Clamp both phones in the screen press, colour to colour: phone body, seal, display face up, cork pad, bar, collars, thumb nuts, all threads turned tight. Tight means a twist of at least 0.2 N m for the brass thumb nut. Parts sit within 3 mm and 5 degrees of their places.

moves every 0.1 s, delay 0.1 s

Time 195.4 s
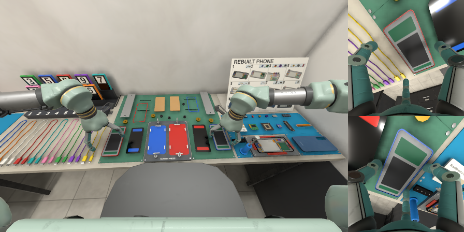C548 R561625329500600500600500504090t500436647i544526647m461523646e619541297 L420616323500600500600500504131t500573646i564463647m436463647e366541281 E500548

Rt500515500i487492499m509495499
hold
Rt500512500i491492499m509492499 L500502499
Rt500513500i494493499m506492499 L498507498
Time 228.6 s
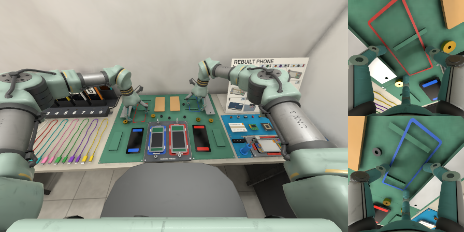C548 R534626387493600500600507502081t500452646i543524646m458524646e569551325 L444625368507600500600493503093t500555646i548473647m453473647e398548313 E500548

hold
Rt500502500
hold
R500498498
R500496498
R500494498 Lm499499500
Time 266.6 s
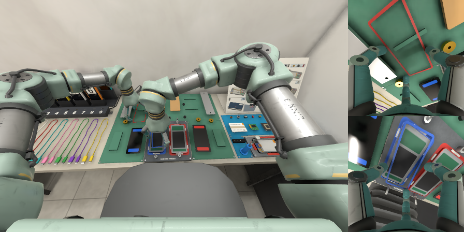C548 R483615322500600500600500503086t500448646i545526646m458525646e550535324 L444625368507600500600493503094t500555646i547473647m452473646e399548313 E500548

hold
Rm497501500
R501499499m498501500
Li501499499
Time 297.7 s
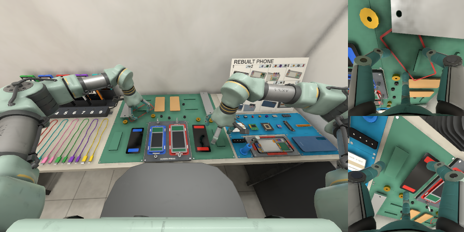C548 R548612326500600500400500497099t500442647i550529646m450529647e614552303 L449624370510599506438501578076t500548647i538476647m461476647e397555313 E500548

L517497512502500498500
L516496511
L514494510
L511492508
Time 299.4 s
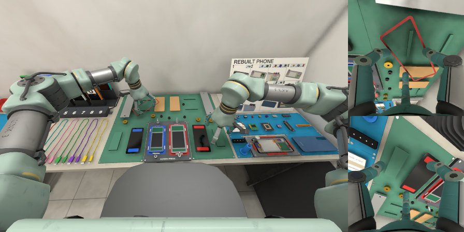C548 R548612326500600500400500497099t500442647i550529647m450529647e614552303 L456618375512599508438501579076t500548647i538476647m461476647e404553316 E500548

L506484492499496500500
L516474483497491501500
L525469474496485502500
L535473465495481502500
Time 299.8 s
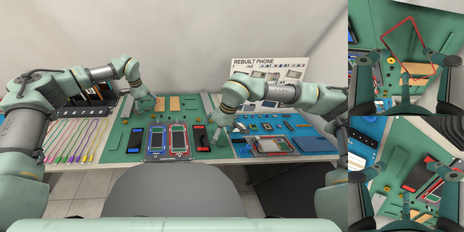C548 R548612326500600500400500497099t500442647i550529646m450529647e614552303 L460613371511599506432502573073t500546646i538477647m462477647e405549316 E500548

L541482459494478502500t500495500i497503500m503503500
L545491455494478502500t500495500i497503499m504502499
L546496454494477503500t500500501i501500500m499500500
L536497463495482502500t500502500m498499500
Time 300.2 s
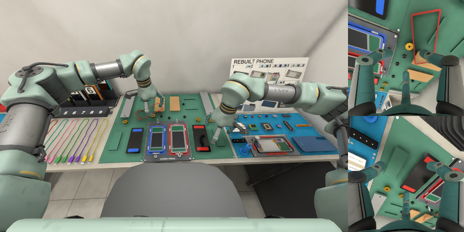C548 R548612326500600500400500497099t500442647i550529646m450529647e614552303 L473608358507600503417504555065t500541646i535480646m465480646e410546319 E500548

Lt500502500i502499500
hold
L501499497
L499499499500500500500
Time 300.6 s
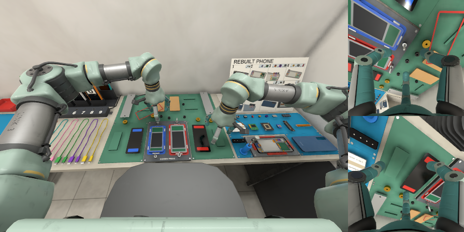C548 R547612326500600500400500497099t500442647i550529646m450529647e613552303 L479608353505600500412505546070t500543646i537479646m463479646e413547320 E500548

hold
hold
L494499504500504500500t500504500i504498500m496498500
L487500511501509500500t500510500i509495500m491495500
L475502522501518500500
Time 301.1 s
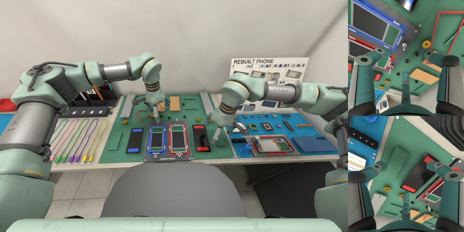C548 R548612326500600500400500497099t500442647i550529646m450529647e614552303 L478608353505600500412505548073t500545646i539478646m461478646e413546320 E500548

L465504531502526499500
L460509536502531499500
L460515536502531499500
L468521527502527500500
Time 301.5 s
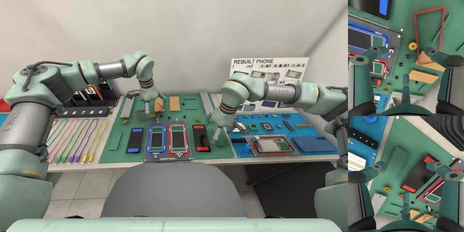C548 R547612326500600500400500497099t500442647i550529646m450529647e613552303 L468610363506600500429504570089t500553646i546474646m454474646e409546319 E500548

L478524517502522500500
L488520508502515500500
L494514503
L497507501
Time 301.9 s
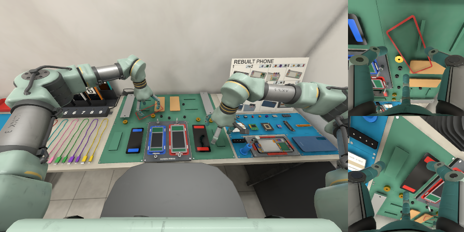C548 R548612326500600500400500497099t500442647i550529646m450529647e614552303 L461617369507600500447503585089t500553646i546474646m454474646e408550318 E500548

L498504500
hold
hold
L500499499
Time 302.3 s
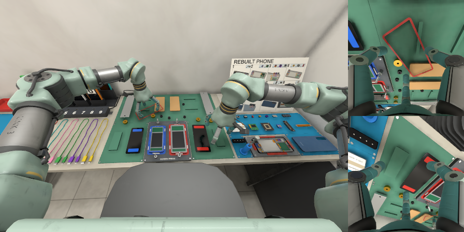C548 R548612326500600500400500497099t500442647i550529647m450529647e614552303 L460619370507600501448503585089t500553646i546474646m454474646e408551318 E500548

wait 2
L500504497499500500500
L500509496497500499500
L499512497
L499510498
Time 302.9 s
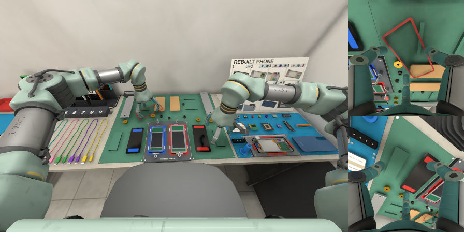C548 R548612326500600500400500497099t500442647i550529647m450529647e614552303 L461622369507600498448505585089t500553646i546474646m454474646e409552318 E500548

L500507499
hold
hold
hold
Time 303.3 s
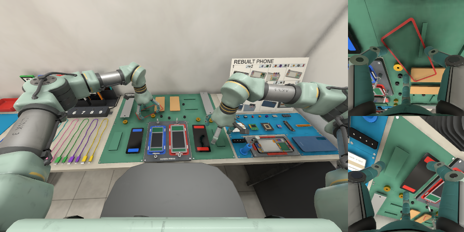C548 R548612326500600500400500497099t500442647i550529647m450529647e614552303 L461624369507600498448505585089t500553646i546474646m454474646e409553318 E500548

hold
L500501499
hold
L501501499
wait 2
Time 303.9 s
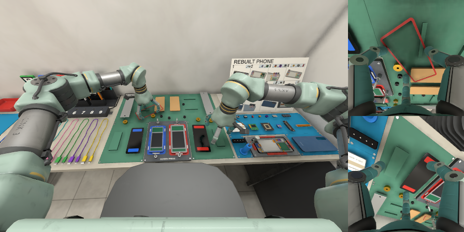C548 R548612326500600500400500497099t500442647i550529647m450529647e614552303 L461624369507600498448505585089t500553646i546474646m454474646e409554319 E500548

L500501499499500499500
L500501499498500499500
hold
Lt500501501
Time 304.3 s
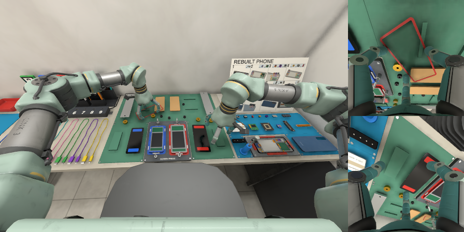C548 R548612326500600500400500497099t500442647i550529646m450529647e614552303 L461624369508600498448506585090t500553646i546474646m454474646e409554319 E500548

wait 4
Lt500492500i495502500m505503500
Lt500489499
Li495502500
L500501498t500495500i496503500m504502500
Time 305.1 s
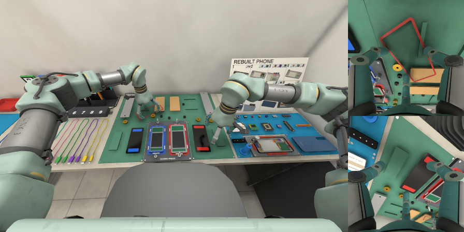C548 R548612326500600500400500497099t500442647i550529646m450529647e614552303 L461624370508600498448506585082t500549646i543475646m457475646e409554319 E500548

Lt500496500i496503500m504503500
Li496503500m504503500
Lt500499500i499501500m501501500
Lt500496500i496503500m505503500
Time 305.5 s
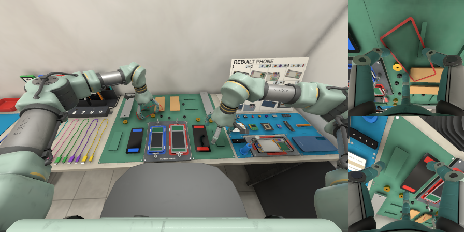C548 R548612326500600500400500497099t500442647i550529646m450529647e614552303 L461624369508600497448506585078t500547646i540476646m459476647e409554319 E500548

hold
hold
L500501498t500495500i496503500
hold
L500500498
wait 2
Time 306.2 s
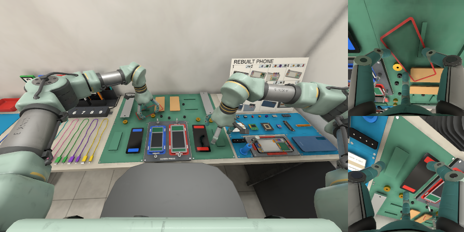C548 R548612326500600500400500497099t500442647i550529647m450529647e614552303 L461624369508600497448506585075t500547647i538477647m462476647e410554319 E500548

hold
hold
hold
hold
L500498498
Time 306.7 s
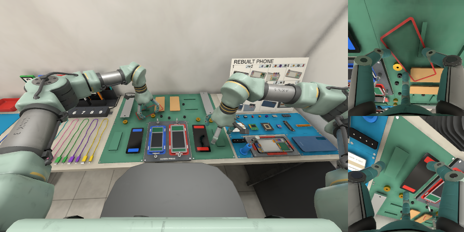C548 R548612326500600500400500497099t500442647i550529647m450529647e614552303 L461624369508600497448506585075t500547647i538477647m462476647e410554319 E500548

L499497498
L499494499
L499491499
L500488499
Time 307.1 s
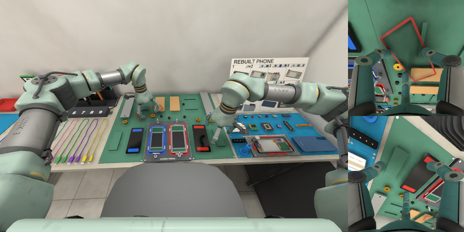C548 R548612326500600500400500497099t500442647i550529646m450529647e614552303 L461623369508600497448507585074t500547647i537476647m463476647e409553319 E500548

L500485498
L500483498
L500486499
hold
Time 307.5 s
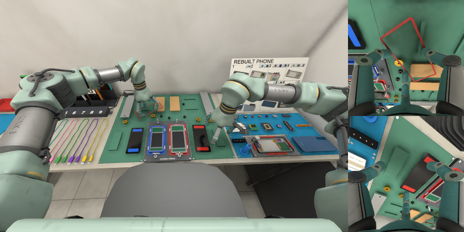C548 R548612326500600500400500497099t500442647i550529646m450529647e614552303 L461618369508600497448507585074t500547647i537476647m463476647e409550319 E500548

hold
hold
hold
L502492496500499500500
L506484493500496500500
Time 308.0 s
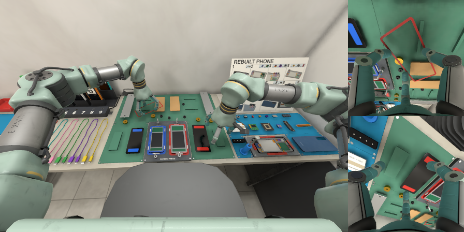C548 R548612326500600500400500497099t500442647i550529647m450529647e614552303 L461617369508600497448507585074t500547647i536476647m463476647e409550319 E500548

L514475485499490501500
L523472477498483503500
L533477468497478504500
L539485461497475504500
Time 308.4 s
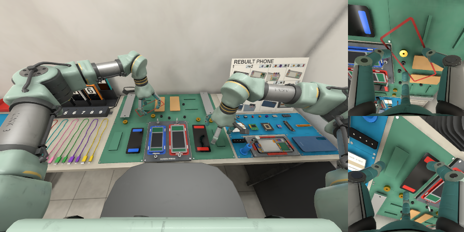C548 R548612326500600500400500497099t500442647i550529646m450529647e614552303 L467610363506600496436507576074t500547647i536476647m463476647e411545319 E500548

L542492458497474504500
L543497457497473504500
L543498457497473504500
L543499457498473504500
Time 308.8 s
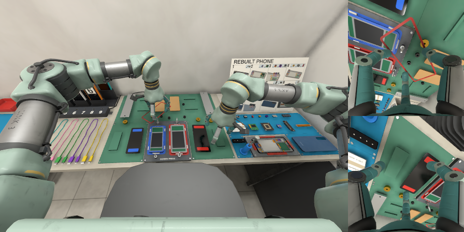C548 R547612326500600500400500497099t500442647i550529647m450529647e614552303 L481608350503600494416505554074t500547647i536476647m463476647e416545321 E500548

L543499456498474504500
L544499456498474504500
L543499456498474505500
L543500457499474505500
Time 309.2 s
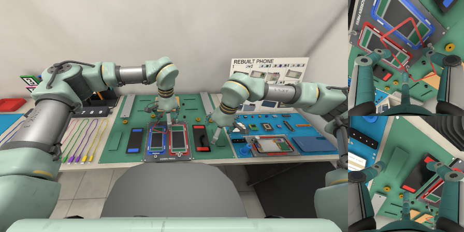C548 R547612326500600500400500497099t500442647i550529646m450529647e613552303 L495608337500600493404502528074t500547647i536476647m463476647e426547324 E500548

L539505461499475505500
L534511466499477504500
L523518476499482503500
L513522485499488502500
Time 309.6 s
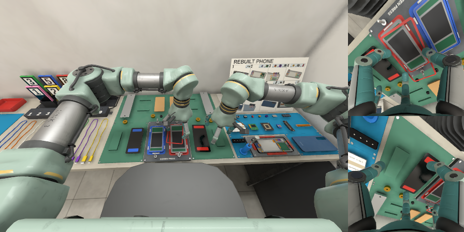C548 R547613326500600500400500497099t500442647i550529646m450529647e613552303 L506611326496600491400497503074t500547647i536476647m463476647e438552326 E500548

L505520493500493501500
L501515497
L499508498
L499504499
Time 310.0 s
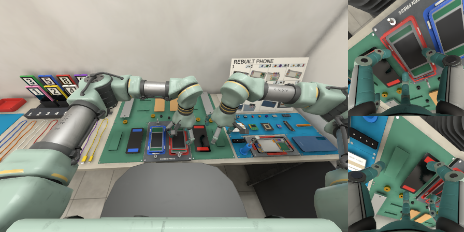C548 R547612326500600500400500497099t500442647i550529646m450529647e613552303 L507617324496599491400495497074t500547647i536476647m463476647e440556326 E500548

hold
hold
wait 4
L499502499
L498505499501500499500
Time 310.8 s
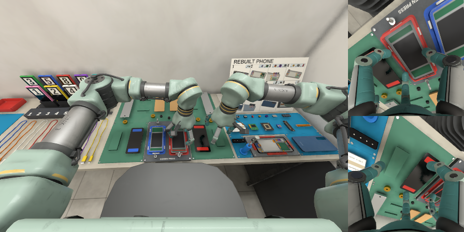C548 R547612326500600500400500497099t500442647i550529646m450529647e613552303 L507618324496600491400496497074t500547647i536476647m463476647e440557326 E500548

L498507499
L498506499
hold
L499501500
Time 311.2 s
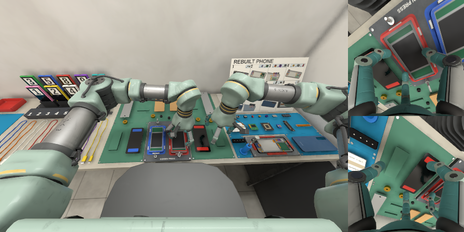C548 R547612326500600500400500497099t500442647i550529647m450529647e613552303 L507620324497600492400496497074t500547647i536476647m463476647e439558325 E500548

L499500501
L499499503
hold
hold
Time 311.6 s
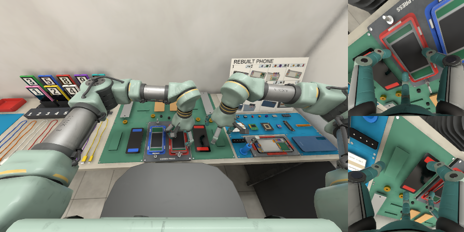C548 R547612326500600500400500497099t500442647i550529647m450529647e613552303 L507620325497600492400496497074t500547647i536476647m463476647e439559325 E500548

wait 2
Lt500496499i500503499m500503499
Lt500499500i503501500m497501500
Lt500503500i507498500m493498500
Lt500505500i508497500m492498500
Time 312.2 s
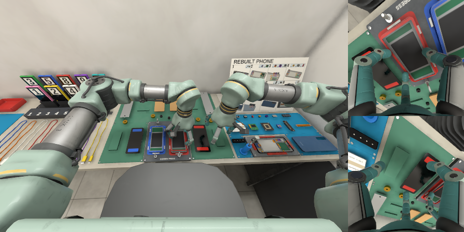C548 R547612326500600500400500497099t500442647i550529646m450529647e613552303 L507620325497600492400496497076t500548647i539476647m461476647e439558325 E500548

Li507497500m493497500
Lm497499500
Li502500500
hold
L499500499503500497500
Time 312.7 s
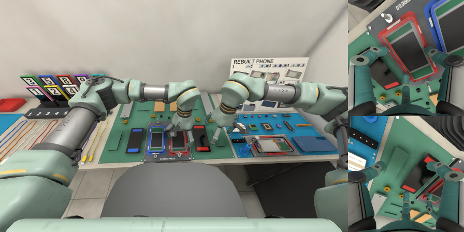C548 R547612326500600500400500497099t500442647i550529647m450529647e613552303 L507620325497600492400496497088t500552647i545474647m455474647e439558325 E500548

L499501499507500493500
L498502498509499491500
L498501498507499493500
L499500498
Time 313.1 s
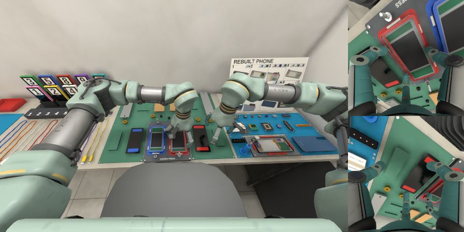C548 R547612326500600500400500497099t500442647i550529646m450529647e613552303 L507621325503600498400503496088t500552647i545474647m455474647e435561325 E500548

L501499499
L503499500
L503499500
L502499500
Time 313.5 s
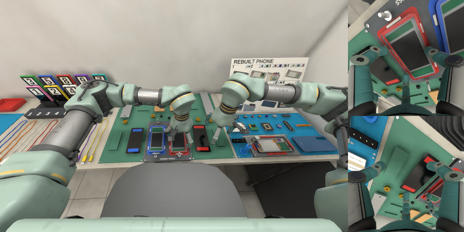C548 R548612326500600500400500497099t500442647i550529646m450529647e613552303 L508621325505600500400505496088t500552647i545474647m455474647e435561325 E500548

L502499500
hold
L501499499
L500500499
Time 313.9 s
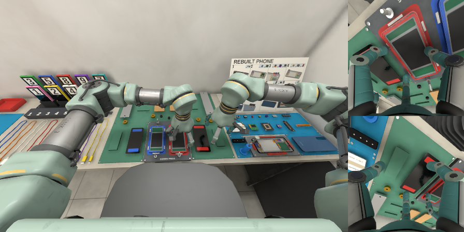C548 R547612326500600500400500497099t500442647i550529646m450529647e613552303 L509621326505600500400505496088t500552647i545474647m455474647e436561325 E500548

L500502499
L499502499
L499502499
L498501499t500499500
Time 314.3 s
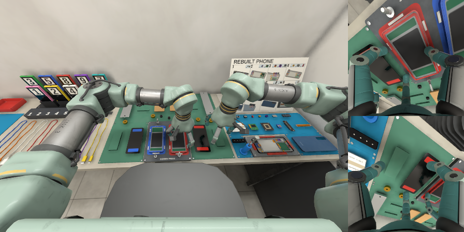C548 R547612326500600500400500497099t500442647i550529646m450529647e613552303 L509622326505600500400505496088t500552646i545474647m455474647e436561325 E500548

L497499498
L496495498
L497489497500500501500
L499485496500500502500
L501483494500500503500
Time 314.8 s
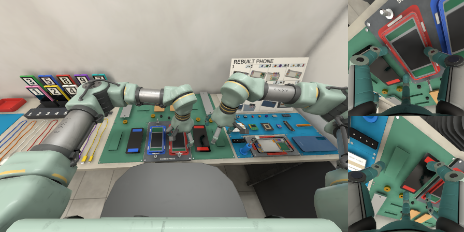C548 R547613326500600499400500497099t500442647i550529647m450529647e613552303 L508620325504600500400504496088t500552646i545474647m455474647e436559325 E500548

L502485493500500503500
L502489493
L501492495
L500495497500500501500
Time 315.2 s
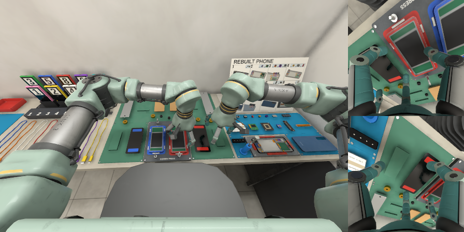C548 R547612326500600500400500497099t500442647i550529646m450529647e613552303 L509616324501600500400501496088t500552646i545474647m455474647e438556326 E500548

hold
L499498498
hold
hold
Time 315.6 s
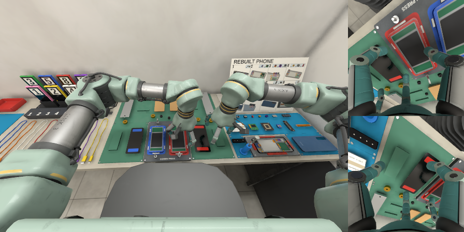C548 R547612326500600500400500497099t500442647i550529647m450529647e613552303 L509615323500600500400500496088t500552646i545474647m455474647e439556326 E500548

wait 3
Lt500504500i503498500m497498500
Lt500513500i511494500m489494500
Lt500521500i517490500m483490500
hold
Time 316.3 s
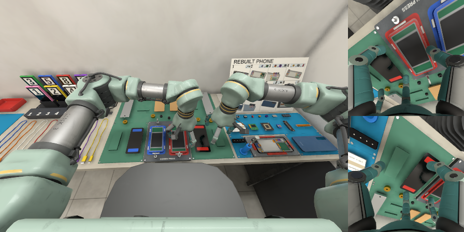C548 R547612326500600500400500497099t500442647i550529646m450529647e613552303 L509615323500600500400500496110t500564647i554469647m446469647e439556326 E500548

hold
hold
hold
Lt500499500
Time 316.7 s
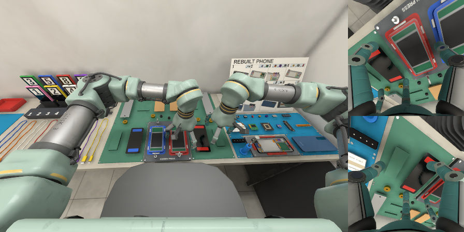C548 R547612326500600500400500497099t500442647i550529646m450529647e613552303 L509615323500600500400500496128t500573647i562464647m438464647e439556326 E500548

L500499500
L501499505
L502500510
L503500515500500499500
L504501518
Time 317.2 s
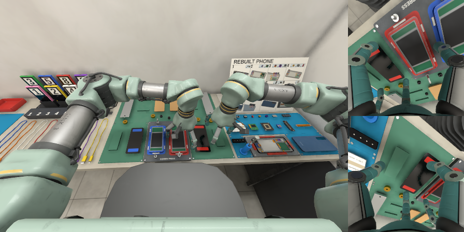C548 R547612326500600500400500497099t500442647i550529647m450529647e613552303 L510615325500600500400500496128t500572647i562464647m438464647e440556326 E500548

L505501519500501498500
L505501520
L505501520
L504501520501500499500
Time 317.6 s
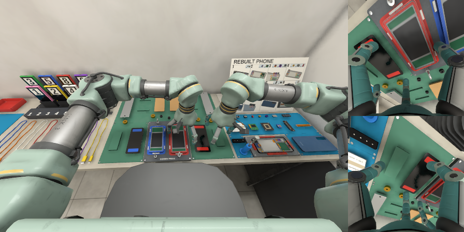C548 R547612326500600500400500497099t500442647i550529647m450529647e613552303 L511616331502600500400502497128t500572647i562464647m438464647e441556326 E500548

L504502519
L503504517501500498500
L502507511
L501509505
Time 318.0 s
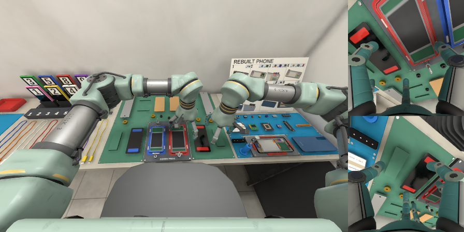C548 R547612326500600500400500497099t500442647i550529647m450529647e613552303 L513617338503600500400503497128t500572647i562464647m438464647e442557326 E500548

L500508501
L500506499
L499505499
L499504499
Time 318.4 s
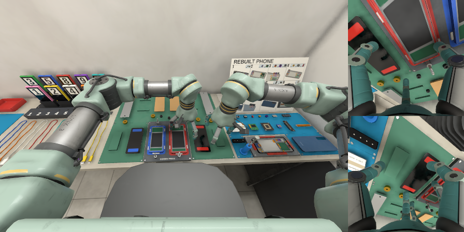C548 R547612326500600500400500497099t500442647i550529647m450529647e613552303 L513620339503600500400503497128t500572647i562464647m438464647e442558326 E500548

L499503499
L499502499
L498501499
hold
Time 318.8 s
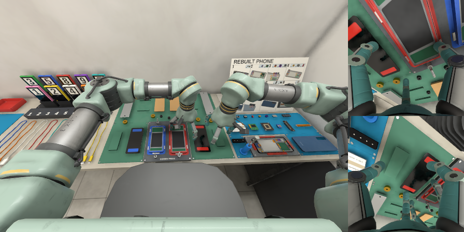C548 R547612326500600500400500497099t500442647i550529646m450529647e613552303 L513622339503600500400503497128t500572647i562464647m438464647e442559325 E500548

L497499499
L496499498
hold
L497499497
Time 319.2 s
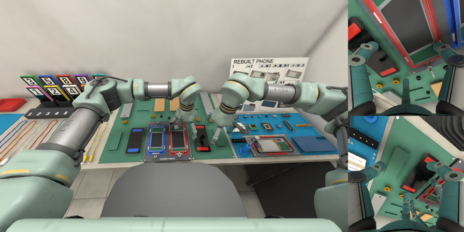C548 R547613326500600500400500497099t500442647i550529646m450529647e613552303 L513622339503600500400503497127t500571647i562464647m438464647e441559326 E500548

L498499497t500501500
L499499496
Lt500502500
L499499497
